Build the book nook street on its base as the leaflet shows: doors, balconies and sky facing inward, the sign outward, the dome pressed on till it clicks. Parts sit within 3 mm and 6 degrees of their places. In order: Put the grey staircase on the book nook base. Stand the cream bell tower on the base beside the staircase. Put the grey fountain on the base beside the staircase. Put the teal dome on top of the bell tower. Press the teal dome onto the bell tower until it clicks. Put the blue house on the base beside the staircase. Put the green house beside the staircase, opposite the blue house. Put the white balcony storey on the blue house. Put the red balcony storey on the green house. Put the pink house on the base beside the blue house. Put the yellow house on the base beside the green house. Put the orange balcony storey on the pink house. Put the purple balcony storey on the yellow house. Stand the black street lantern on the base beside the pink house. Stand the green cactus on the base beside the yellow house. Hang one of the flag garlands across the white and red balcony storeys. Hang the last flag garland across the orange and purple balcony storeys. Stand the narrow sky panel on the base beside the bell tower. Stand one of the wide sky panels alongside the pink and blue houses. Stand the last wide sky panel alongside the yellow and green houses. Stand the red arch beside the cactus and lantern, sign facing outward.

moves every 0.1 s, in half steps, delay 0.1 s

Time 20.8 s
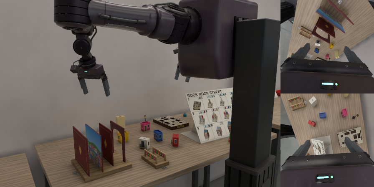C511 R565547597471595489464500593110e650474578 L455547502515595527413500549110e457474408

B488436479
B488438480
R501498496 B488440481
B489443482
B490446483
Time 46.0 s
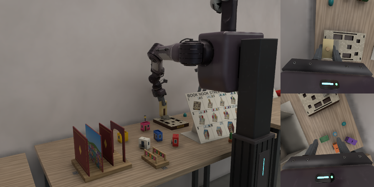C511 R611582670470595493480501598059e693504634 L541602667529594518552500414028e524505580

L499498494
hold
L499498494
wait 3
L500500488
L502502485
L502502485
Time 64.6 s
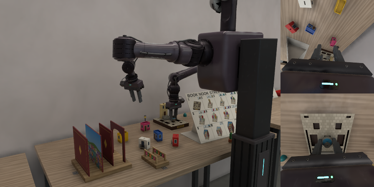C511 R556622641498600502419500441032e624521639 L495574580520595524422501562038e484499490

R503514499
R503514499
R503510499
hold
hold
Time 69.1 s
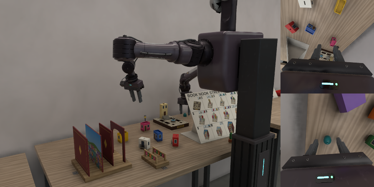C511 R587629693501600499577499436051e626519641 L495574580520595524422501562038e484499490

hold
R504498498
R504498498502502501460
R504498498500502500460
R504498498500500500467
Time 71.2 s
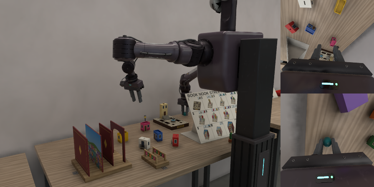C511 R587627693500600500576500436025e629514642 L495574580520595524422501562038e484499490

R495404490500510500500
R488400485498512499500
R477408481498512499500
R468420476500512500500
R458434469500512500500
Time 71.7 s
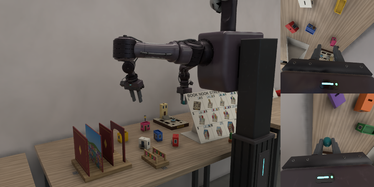C511 R584604691500600500570500429025e634500644 L495574580520595524422501562038e484499490

R449446464498512499500
R439460458498512499500
R431474452500514500500
R417486444500514500500
R409494439500514500500
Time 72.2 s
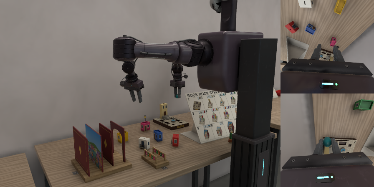C511 R568591681500600500561500421025e627494642 L495574580520595524422501562038e484499490

R410498440501514503500
R419500445501510503500
R441500459500506500500
R461502471500504500500
R483512485
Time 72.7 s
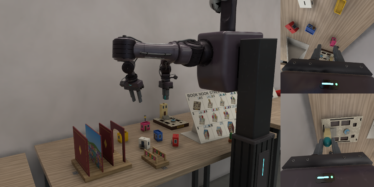C511 R544590665500600500552500415025e607499631 L495574580520595524422501562038e484499490

R499518494
R506512499
hold
R504498498
hold
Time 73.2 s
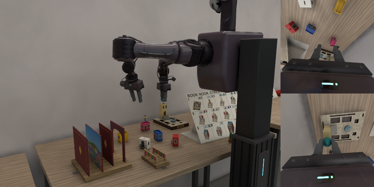C511 R542593664500600500552500414025e606500631 L495574580520595524422501562038e484499490

R504500498
R504506498
R502510497
R502510497
R504510498
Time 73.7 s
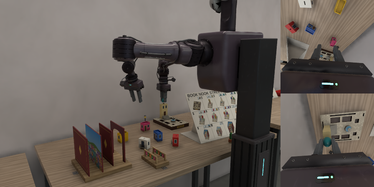C511 R542595664500600500552500415025e605501630 L495574580520595524422501562038e484499490

R505512496
R505512496
hold
R504508498
hold
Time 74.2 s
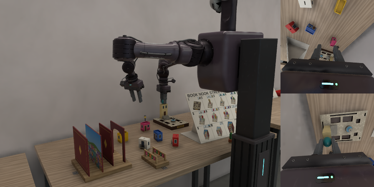C511 R542597664500600500552500414025e605503630 L495574580520595524422500562038e484499490

hold
hold
hold
R507500497500502500510
R506500499500502500509
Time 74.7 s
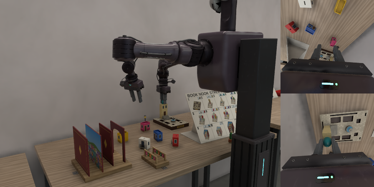C511 R541598664500600500552500415025e604503630 L495574580520595524422501562038e484499490

hold
hold
hold
hold
R505488496
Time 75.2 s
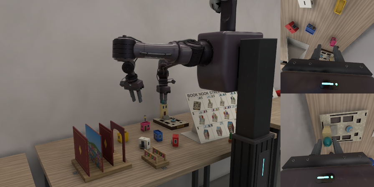C511 R541598664500600500551500414034e604504630 L495574580520595524422501562038e484499490

R505472496
R506460499
R506458499
R506468499
R507484497
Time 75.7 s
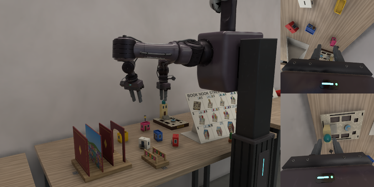C511 R541591664500600500551500414034e606499631 L495574580520595524422501562038e484499490

hold
hold
R504500498500500500466
hold
hold
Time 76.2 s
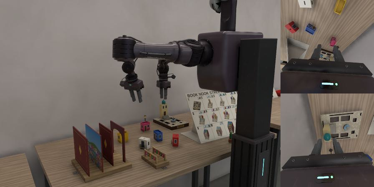C511 R541589664500600500551500414034e606498631 L495574580520595524422501562038e484499490

hold
hold
hold
hold
hold
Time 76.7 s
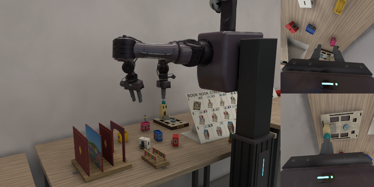C511 R542589664500600500551500414000e606498631 L495574580520595524422501562038e484499490

R506504499
R506512499
R504516498
R504516498
R505522496
R507524497
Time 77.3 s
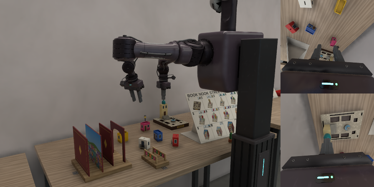C511 R541591664500600500551500414000e606499630 L495574580520595524422500562038e484499490

R506524499
hold
R505514496
R505496496
R504488498500500500539
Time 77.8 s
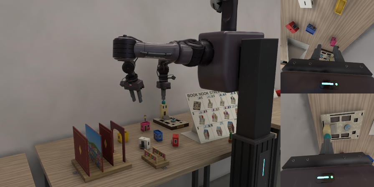C511 R541591664500600500551500414000e605499630 L495574580520595524422501562038e484499490

R504486498
hold
hold
R507498497
hold
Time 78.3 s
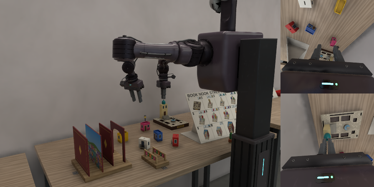C511 R541589664500600500551500414012e606498631 L495574580520595524422501562038e484499490

hold
hold
R505506496
R505520496
R504528498
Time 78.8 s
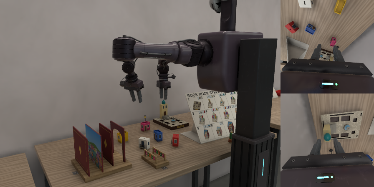C511 R542590664500600500551500414039e606498631 L495574580520595524422501562038e484499490

R503526499
R504524498
R504520498
R506514499
hold
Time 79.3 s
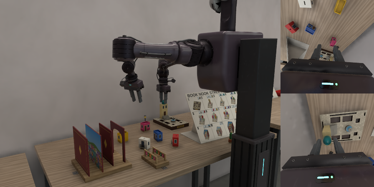C511 R541597664500600500551500414039e605502630 L495574580520595524422501562038e484499490

hold
R504498498499500502461
hold
hold
hold
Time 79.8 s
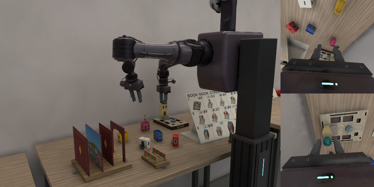C511 R541598664500600500551500414039e605503630 L495574580520595524422501562038e484499490

hold
hold
hold
R504494498
R504490498
hold
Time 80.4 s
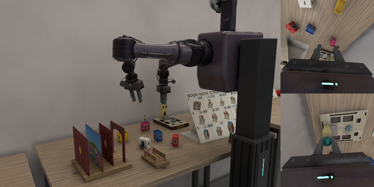C511 R541598664500600500551500414025e605503630 L495574580520595524422501562038e484499490

hold
hold
R506502499
R506506499
R505506496
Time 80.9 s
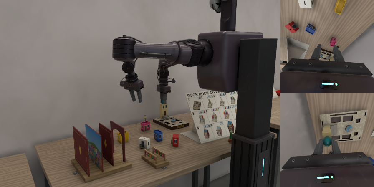C511 R541597664500600500551500414025e605503630 L495574580520595524422501562038e484499490

hold
R504500498
hold
hold
R504500498500500500512
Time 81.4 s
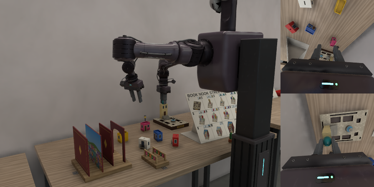C511 R541598664500600500551500414025e605503630 L495574580520595524422501562038e484499490

hold
hold
hold
R506496499 L506498499502500501527
R506484499 L511506497499496502500
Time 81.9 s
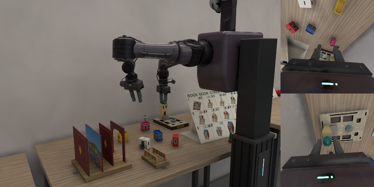C511 R541598664500600500551500414037e605503630 L495574580520595524422501562038e484499490

R506470499 L517516496496492502500
R507458497 L528530494491482506500
R508450498500502500500 L536542492484470511500
R522454499501514498500 L542548489477460514500
R537462502502532497500 L546552486471452513500
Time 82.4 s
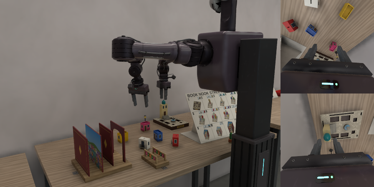C511 R542588664500600500550500413037e607498631 L501582579510598517412500547065e483499494

R554474503500552496500 L546552486468446511500e489486609
R565482505500568496500e541480521 L546550486467444508500e497490618
R569490503500576493500e539480517 L547548485465444504500e507502615
R564492500500578493500e530484512 L549550481464446501500e513504609
R559494499498580492500e529490511 L549552481468448499500e518512593
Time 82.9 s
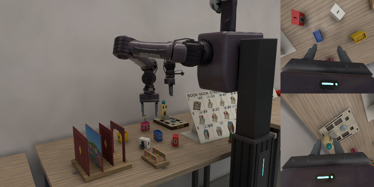C511 R557583665505600499494500400037e619491638 L513597575501599487400501498065e482497521

R557494500497582493500e526496511 L547550485472452497500
R555496499497584493500e527492510 L542546489478464494500
R553498498495584492500e530494509 L533542492485474493500
R553498498494584494500e533500511 L519534495492486497500
R550498498493584496500e544506513 L507522497
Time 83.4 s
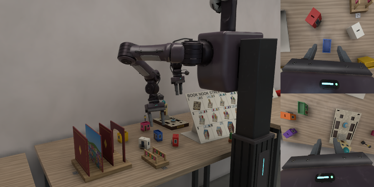C511 R572582665508599491425500434037e629488641 L524610572513594468407500463065e486504539

R549498500492584497500e549502512 L501510498
R548498499492584497500e556506511
R548498499491582499500e568514512
R548500499493582500500
R547498501493584500500
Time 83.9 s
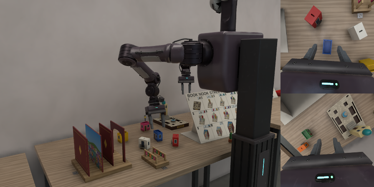C511 R585582666498598480400499508037e646489645 L524612572512594468407500463065e486506540

R548498502492584502500
R550498503492582505500
R552498504494580506500
R555498506495578504500
R557498507495574504500e579516471
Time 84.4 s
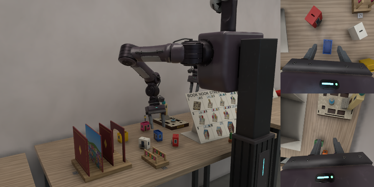C511 R598582667479596483435499576037e673497643 L524612572512594468407500463065e486506540

R552498504497564505500e574510468
R546498502497550505500
R534500502498532503500
R522500502499518502500
R509498501500508500500
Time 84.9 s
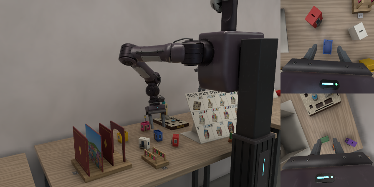C511 R610582669470595493478500597037e692500635 L524612572512594468407499463065e486506540

hold
hold
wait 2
R498498496 L499500497
hold
hold
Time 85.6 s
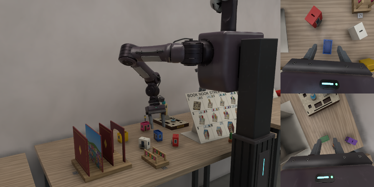C511 R611582669470595493480500598037e693501634 L524612572512594468407500463065e486506540

hold
L499526497501500498488
L498548499
R499498497 L497546498
L497532498
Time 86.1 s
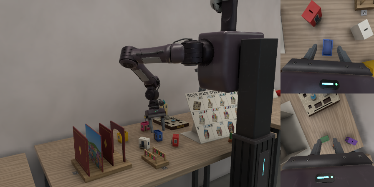C511 R611582669470595493480500598037e693501634 L524619572513594468407500463065e487509541

L499516497
hold
hold
L501500498502500501460
L499500497500500500460
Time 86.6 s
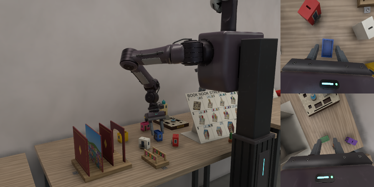C511 R611582669470595493480500598037e693501634 L523622572513594468407500463046e487511542

L499500497500500500461
hold
hold
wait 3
L501486498
L501470498500502500500
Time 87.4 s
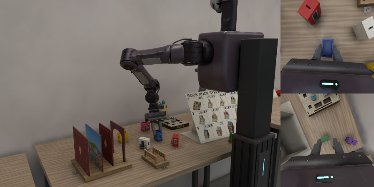C511 R611582669470595493480500598037e693501634 L523622572513594468407500463031e487511542

L499452502500514500500
Re493500503 L500440507500530500500e507462519
L501436524500546500500e518456539
L504442540500558500500e537444565
L506452551499566502500e550442578
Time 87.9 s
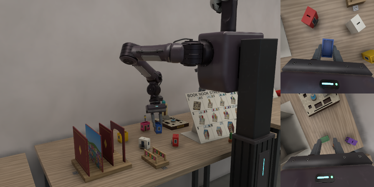C511 R610582669470595493480500598037e693501634 L523609575506594467401500483031e488503545

L506464558499568502500e554456573
L507476561500570500500e554470564
L507482561500572500500e554474557
L505486560502574501500e556482554
L505490560502574501500e551482543
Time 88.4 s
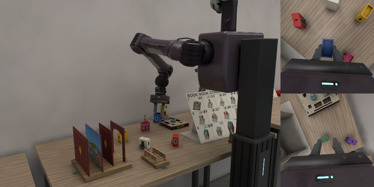C511 R611582669470595493480500598037e693501634 L525600591484594470412500547031e502491563

L507494561500574500500e550482538
L508496564500574500500e547484531
L509496565503574499500e535494524
L509498562503574499500
L509500562500576500500
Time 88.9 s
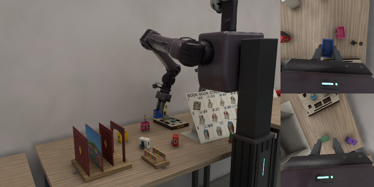C511 R611582669470595493480500598037e693500634 L528599609468594488464500593031e514487572

L510500563502576501500
L514502565503574499500e506510506
L514504568500572500500e489534503
L514508568500572500500e481546500
L513512569503570499500e486540500
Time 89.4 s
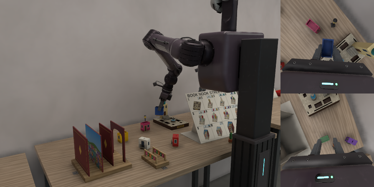C511 R611582669469595493480500598037e693500634 L532600630469594513540501592031e516491574

L516520569503566499500e493540503
L517526564502562501500e503536507
L513536548500550500500e503544507
L508542529501536498500e500544504
L504538512501520498500e497542501
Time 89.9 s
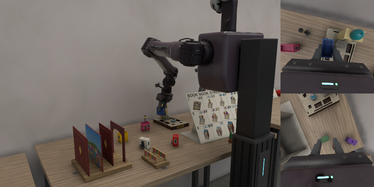C511 R611582669470595493480500598037e693501634 L535607646479594527581501559031e516499575

L500528500e500534500
L500514496
hold
hold
hold
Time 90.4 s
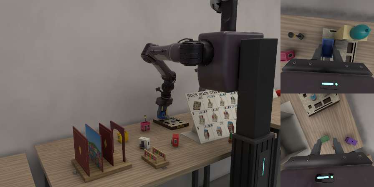C511 R611582669470595493480500598037e693500634 L536613648482594529586500552031e515505575

L502502497
L504506498
L507506500
L506506501
L503508499
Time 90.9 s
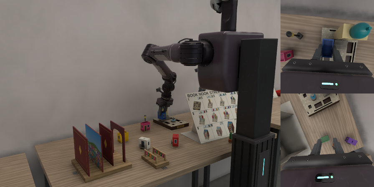C511 R611582669470595493480500598037e693500634 L537615648482594529585500552031e517506576

L500510496
L500512496
L499512497
L499508497
hold
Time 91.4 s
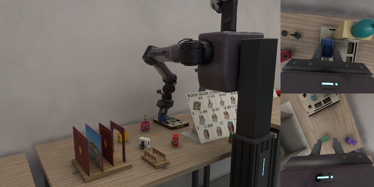C511 R611582669470595493480500598037e693500634 L537618649482594529585500552031e517508576

hold
hold
L499502497500502500511
hold
hold
hold
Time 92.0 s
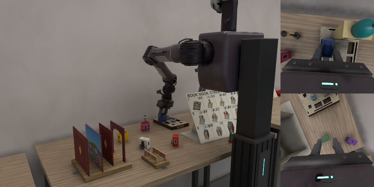C511 R611582669470595493480500598037e693500634 L537618649482594529586500551039e517508576

hold
hold
R500502496501504498527 L500490496
R501512494501508498500 L500478496
R503524492500520496500 L499466497
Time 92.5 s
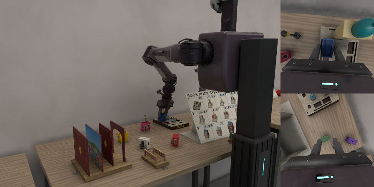C511 R611583669470595494482500598037e693501634 L537617648482594529586500551042e517508576

R505536491501538491500 L498458496501498498500
R508544491501554487500 L486458484498492499500
R508546491499566483500 L472462466495482497500
R508546491495574481500 L454466448491468492500
R509546489494576482500e458510526 L445468437489454488500
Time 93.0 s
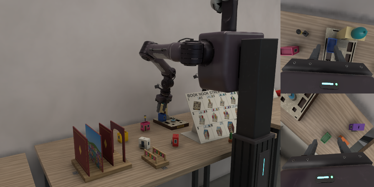C511 R613594667481598505528501596064e691504635 L533607644482595525580500560042e512502573

R508546486492576483500e457510523 L442470434487444487500
R508548486490574486500e453516523 L447470434486440484500
R508548486489566488500 L449472433487436480500
R507542488489552491500 L450472436489434479500
R504534490493534496500 L454474438492434479500e459498449
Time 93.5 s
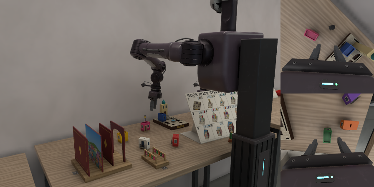C511 R615608665498600502582500558064e681508641 L518599627489599505537499593042e500500562

R501528494498514499500 L454476441495436478500
R500518496 L455474444498436477500
R499506497500500500500 L455474444500434477500
L452474444505436477500
L451474446506436478500
